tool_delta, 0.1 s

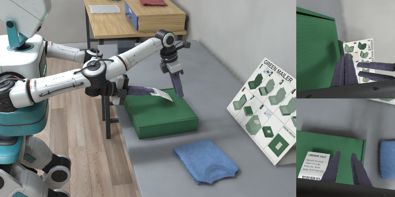R 154 663 1206, 29 95 9, 28 0 -96, 29. L 34 694 1261, 94 20 29, 19 -98 6, 0. Base. Camera 824, 2 50 87, 100 -3 0

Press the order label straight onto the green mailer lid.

R506486503500501500500 L481496497501501500499 B500500500
